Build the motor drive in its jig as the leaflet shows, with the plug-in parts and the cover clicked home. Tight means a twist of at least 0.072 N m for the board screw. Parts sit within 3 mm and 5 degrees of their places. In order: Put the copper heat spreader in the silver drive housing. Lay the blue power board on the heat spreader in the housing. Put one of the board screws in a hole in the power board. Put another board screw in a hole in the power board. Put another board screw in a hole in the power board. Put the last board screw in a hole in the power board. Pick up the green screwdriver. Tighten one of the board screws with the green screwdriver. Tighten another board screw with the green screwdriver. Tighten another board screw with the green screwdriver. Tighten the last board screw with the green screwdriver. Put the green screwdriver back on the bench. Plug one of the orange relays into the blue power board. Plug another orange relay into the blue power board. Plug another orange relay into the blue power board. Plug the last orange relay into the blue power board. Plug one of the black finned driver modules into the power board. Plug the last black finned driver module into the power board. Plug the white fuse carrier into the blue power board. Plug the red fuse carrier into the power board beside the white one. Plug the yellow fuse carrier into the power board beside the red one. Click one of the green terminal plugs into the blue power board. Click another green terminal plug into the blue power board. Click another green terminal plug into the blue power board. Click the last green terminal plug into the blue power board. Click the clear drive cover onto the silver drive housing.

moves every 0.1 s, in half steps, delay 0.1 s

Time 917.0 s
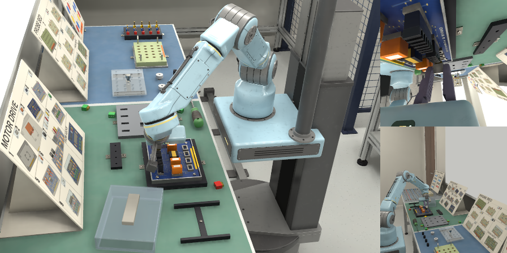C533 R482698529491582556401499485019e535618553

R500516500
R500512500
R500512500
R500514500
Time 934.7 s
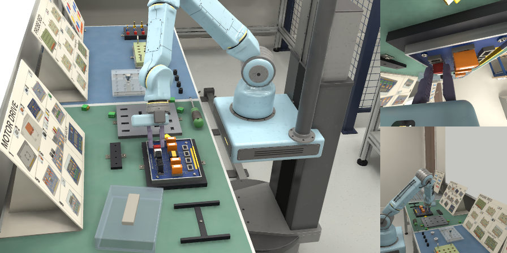C533 R486704536508583444599501515021e495608624

hold
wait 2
R500496500
R500488500
R503476501502498499500
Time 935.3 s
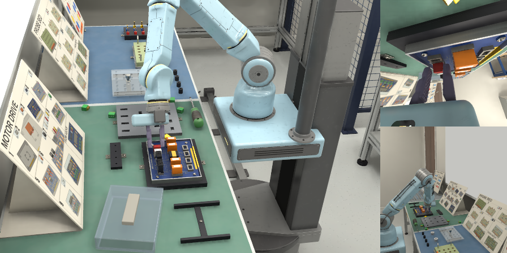C533 R486704536508583444599501515024e495608624

R507470506504496500500
R509478518517490504500
R512490530531482507503
R517502541544472512500
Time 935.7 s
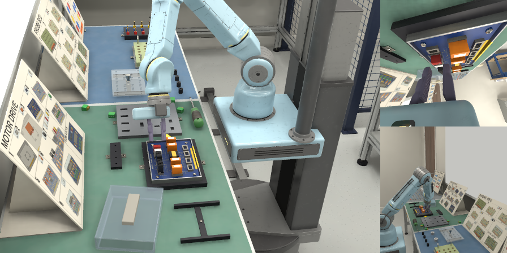C533 R487699538509586450598501519024e499604625

R518508553553466517500
R518506560559462523500
R514504561559462528500
R512502556553464530500
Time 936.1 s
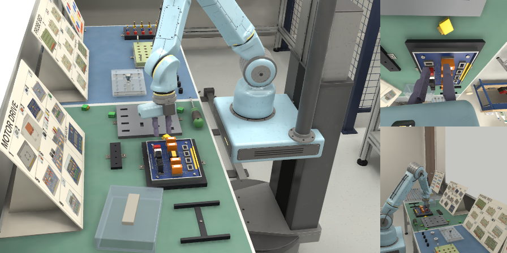C533 R491699549506599486591501541027e510597614

R509502548545468529500
R507502534531478522500
R505506522521486515500
R502512510
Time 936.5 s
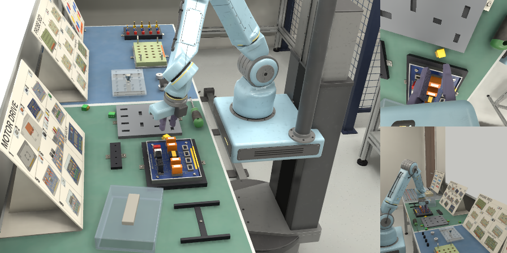C533 R493699559486597517579501561027e520593604

R502514504503498503500
R501510502
R500504500500498500500
hold
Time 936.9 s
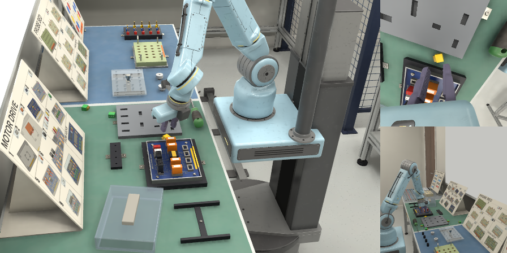C533 R493702560482596522578501563027e520593602

hold
hold
R500510500
R500522500e480512493
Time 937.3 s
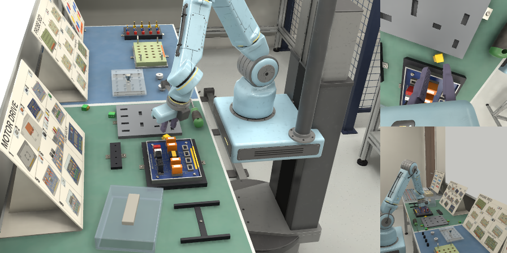C533 R493702560482596521577501564027e520593602

R497532503
R496534506
R497530503
R497524503
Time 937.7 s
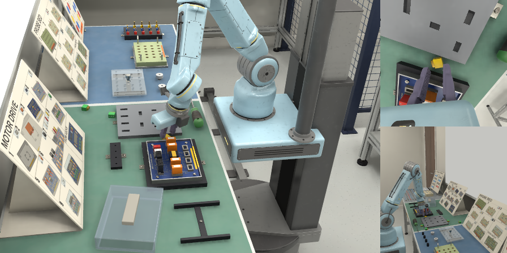C533 R493709561482596521577500564027e516596600

R496512502
hold
hold
R499500498500502500473
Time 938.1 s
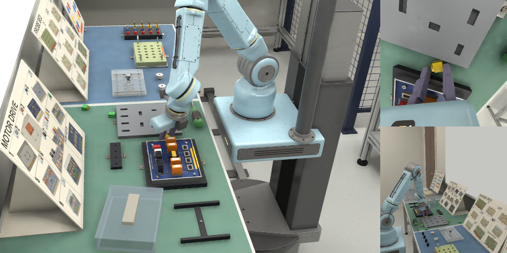C533 R492711561482596521577500564027e514598598

hold
hold
hold
hold
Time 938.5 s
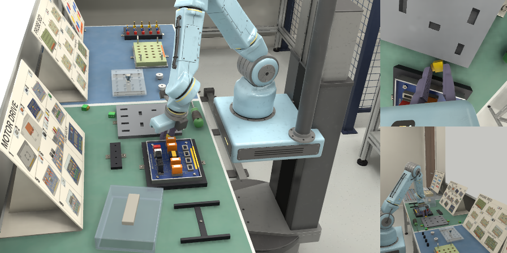C533 R492711561482596522578500563023e514598598

hold
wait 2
R501494502
R501486502
R498474501500504500500
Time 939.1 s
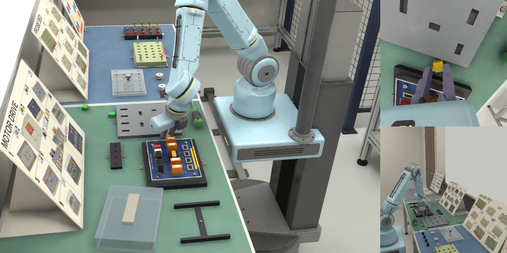C533 R492710561482596522578500563023e514598599

R494470502500512500500
R486476508500530500500
R479490513500548500500
R473496518500566500500
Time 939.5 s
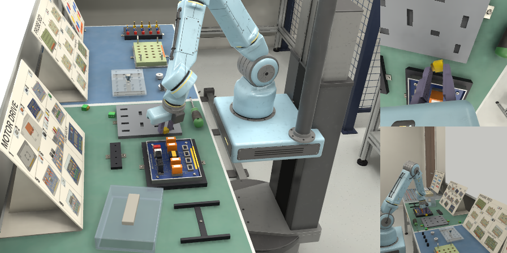C533 R490705562486596524587501549023e516595601

R469496519500576500500
R467496520500578500500
R467498520502576499500
R470498517500574500500
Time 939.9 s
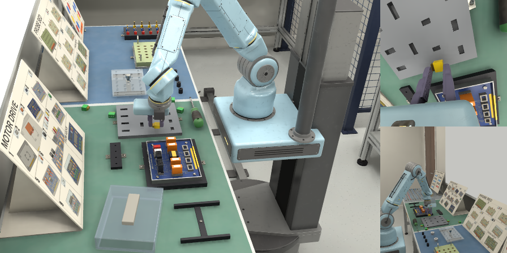C533 R483704566500596528600501495023e513597602

R472498516500570500500
R479500513500550500500
R485502506500532500500
R494508502500516500500
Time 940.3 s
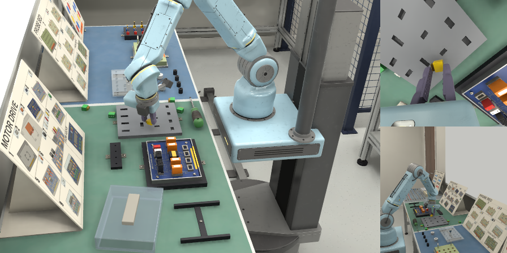C533 R478704570513596524588501452023e509599604

R498514501
R500516500500500500500
R500514500
R500512500
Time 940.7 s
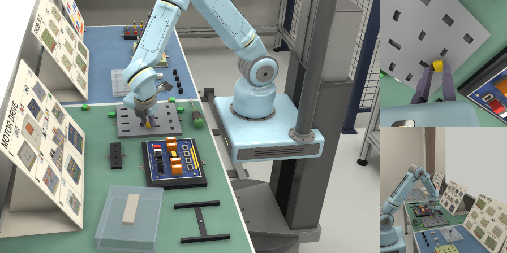C533 R477707570514596524585501448023e507601604

R500510500500500500500
hold
hold
R500500500500500500510
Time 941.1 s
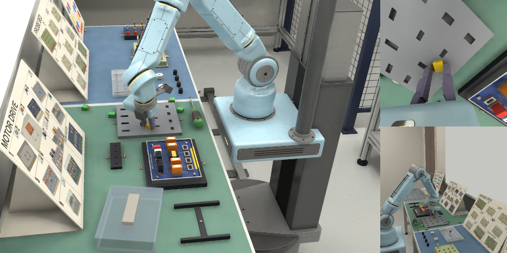C533 R477708570514596524585501448023e506602603

R500500500500500500506
hold
hold
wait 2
R500494500
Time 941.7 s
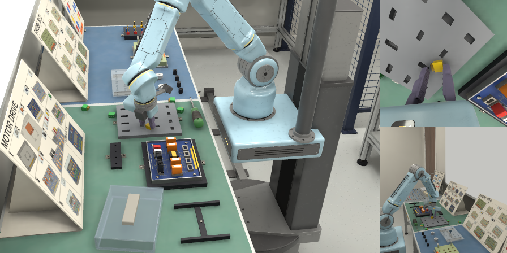C533 R477708570514596524585501448029e506602603

R500486500
R502476499500498500500
R504470500504492498500
R505476502508476494500
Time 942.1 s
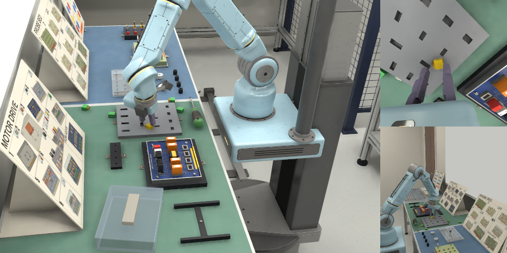C533 R478704570513596524586501449029e508600604

R508488503516460491496
R509496505523446493500e499508477
R509498507526438496500
R508500508529432497500
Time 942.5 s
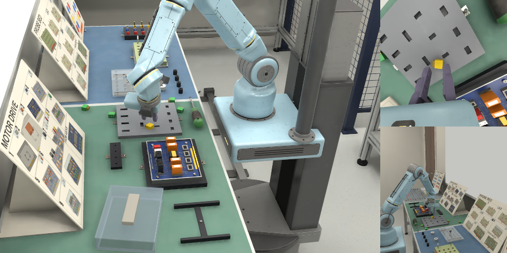C533 R479702571508591541598501480025e509600601

R508500508532430500500
R507500506531430507500
R504498505530430509500
R503496503529430512500
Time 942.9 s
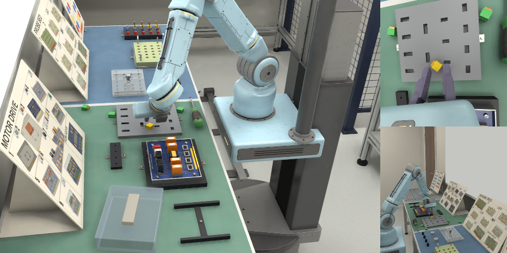C533 R481702572479579558595501532025e513601592

R502498499526432515500
R504498498521434519500
R505498496517440519500
R503500497512458514500
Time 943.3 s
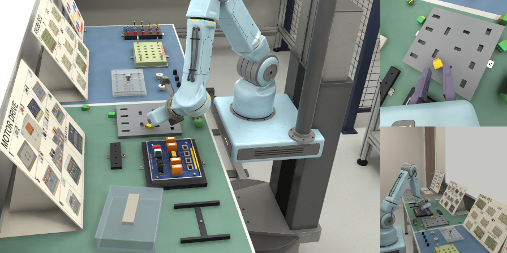C533 R481701572446565553571501571025e521599586

R501504497508474510500
R500510500502486506500
R501514502
R500510500
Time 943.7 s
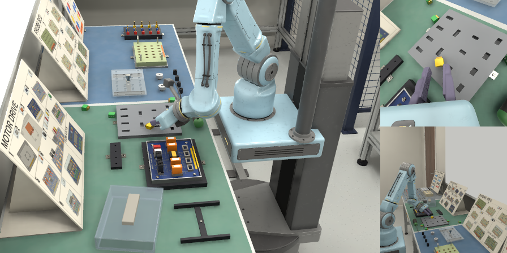C533 R482702571430557543553501585025e524599583

hold
R500500500
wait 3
R498502501
R495506504
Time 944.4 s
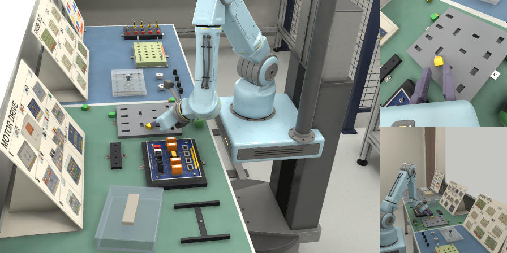C533 R482703572430557543552501585025e523600582

R486516508e480512499
R480522510e473518498
R482520509502500499500
R490514506
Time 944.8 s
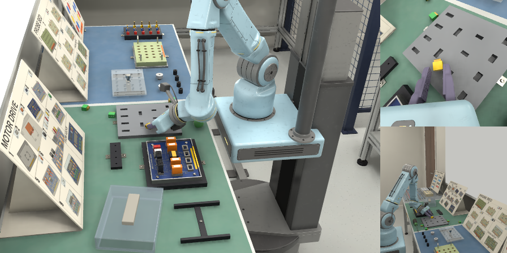C533 R479706573430557543552501585025e520602582

R494508502
R496502500
hold
hold
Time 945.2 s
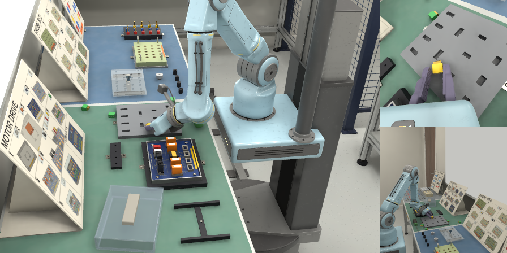C533 R477708574430557543552500585025e518603581

R500500500500498500475
hold
hold
hold
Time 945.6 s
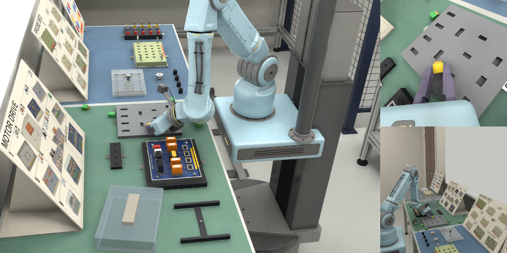C533 R477708574429557542552500586020e518603581

hold
hold
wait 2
R500494500
R500484500
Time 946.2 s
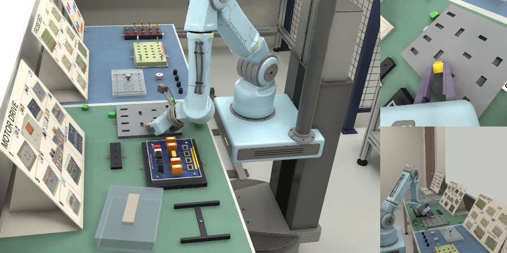C533 R477708574429557542552500586019e518603581

R501474497497504497500
R503470492494508492500
R507480484485516478500
R509492475475524465500
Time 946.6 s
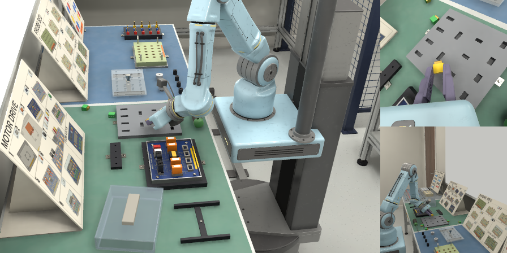C533 R478703573434562543555500583019e521599585

R511496465464530454500
R516496455456536451500
R516496450449540450500
R515494448446538453500
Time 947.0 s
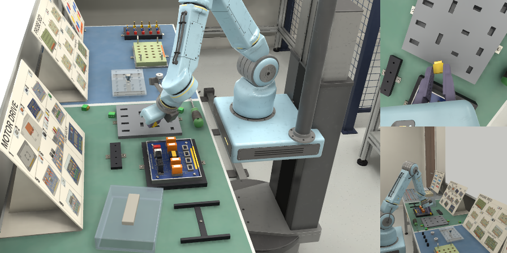C533 R481702564469589533574501568019e518596596

R513492447441538457500
R512492445439540462500e452514578
R510490446436540466500e451518581
R508488447436538470500e454522582
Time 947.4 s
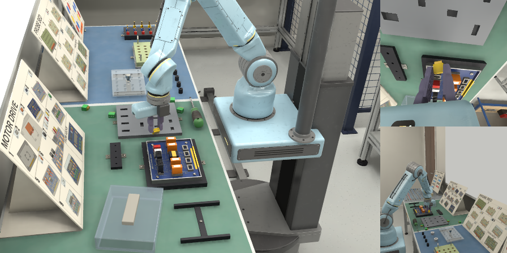C533 R484700553502600494590501543019e510597611

R506486448438536476500
R505488455443534482500
R502496469459524489500
R501508482474514494500
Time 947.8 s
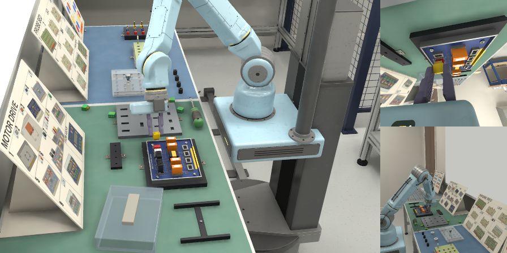C533 R485698542509587451598501519019e501602627

R501516491488506496500
R503518497
R502512499
hold
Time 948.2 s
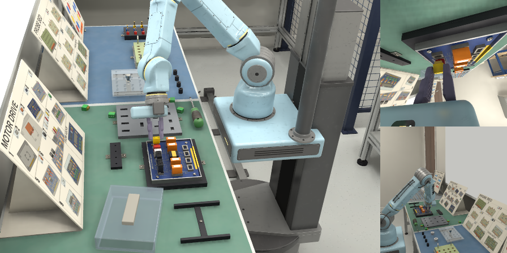C533 R485700541509582444599500515019e496607630

hold
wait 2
R500506500
R500510500498502501500
R500508500
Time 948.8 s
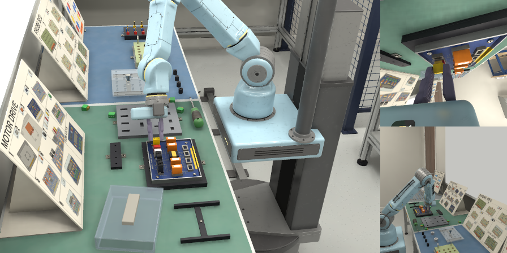C533 R485702541509582444599500515019e496607630

R500506500
R500510500
R500512500
R500516500
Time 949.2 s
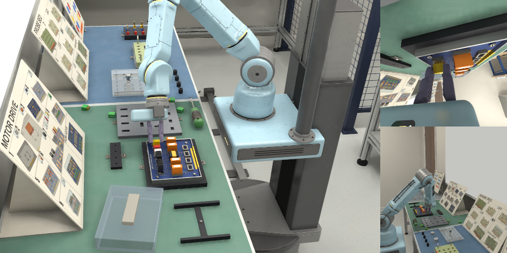C533 R485703541508582443599501515019e495608629

R500520500502500499500
R500518500
hold
R500514500
hold
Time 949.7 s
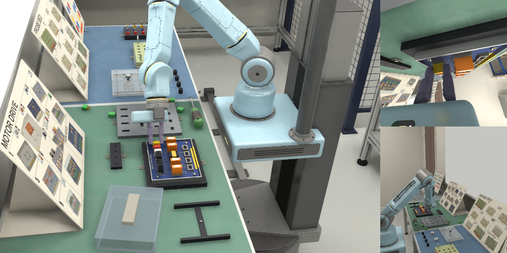C533 R485704541507582443599501515019e494609629

hold
R500508500
R500504500
R500502500
R500500500
hold
